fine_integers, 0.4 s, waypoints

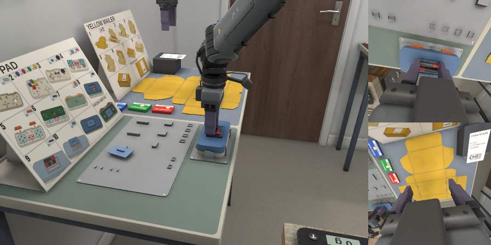R 370 -268 257, 0 0 -100, 0 -100 0, 94. L 120 173 59, 0 0 -100, -1 -100 0, 48. Base. Camera 9 964 470, 21 -87 -45, -97 -24 0
36959,-26837,25660,31414,4,-3,9400,11966,17275,5888,-31382,85,4,4798,0,0,0

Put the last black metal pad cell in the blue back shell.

36990,-26821,25673,31416,2,0,9400,11961,17274,5983,-31372,63,-11,6298,0,1,0
